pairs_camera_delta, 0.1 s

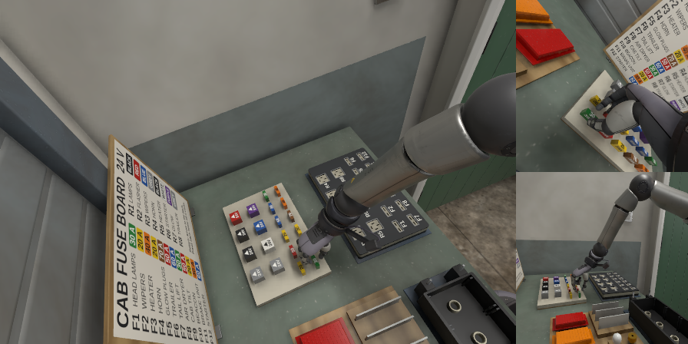R 137 208 689, 19 62 76, -92 38 -8, 9, tips 13 24 105, 13 54 105, 5 36 63, -9 33 56. Base. Camera 737, -19 -61 -77

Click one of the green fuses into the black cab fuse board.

position x=+2 y=+8 z=+10 rotation rx=+0.1 ry=-0.1 rz=+0.2 grip=-8 thumb thumb_x=+0 thumb_y=+6 thumb_z=+0 index index_x=+0 index_y=-5 index_z=+0 middle middle_x=+0 middle_y=+0 middle_z=+0 ring ring_x=+0 ring_y=+0 ring_z=+0 | base forward=+0 left=+0 turn_left=+0.0
